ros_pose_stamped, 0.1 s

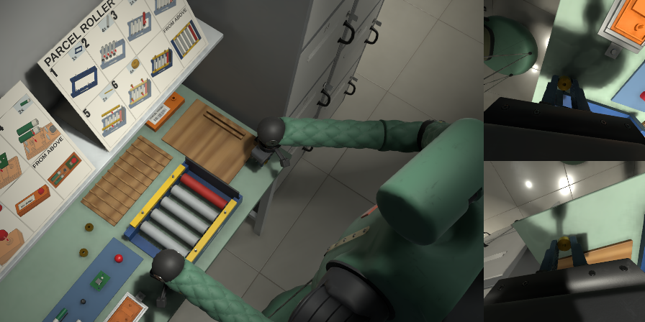R 542 -207 32, 3 0 -100, -1 100 0, 23. L 476 290 28, 0 1 -100, 97 26 0, 24. Base. Camera 129 505 1742, 25 -35 -90, -75 -66 5
right_pose: {position: {x: 0.5418, y: -0.2069, z: 0.0317}, orientation: {x: -0.003, y: 1.000, z: 0.001, w: 0.013}}
right_gripper: {position: 0.0232}
left_pose: {position: {x: 0.4764, y: 0.2901, z: 0.0285}, orientation: {x: -0.609, y: -0.793, z: -0.002, w: 0.003}}
left_gripper: {position: 0.0244}
base: {forward: 0.0000, left: 0.0000, turn_left: 0.000}

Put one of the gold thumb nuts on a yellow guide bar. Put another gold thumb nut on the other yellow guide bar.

right_pose: {position: {x: 0.5421, y: -0.2030, z: 0.0783}, orientation: {x: -0.007, y: 0.998, z: 0.005, w: 0.057}}
right_gripper: {position: 0.0142}
left_pose: {position: {x: 0.4935, y: 0.2840, z: 0.0627}, orientation: {x: -0.609, y: -0.793, z: -0.005, w: 0.000}}
left_gripper: {position: 0.0141}
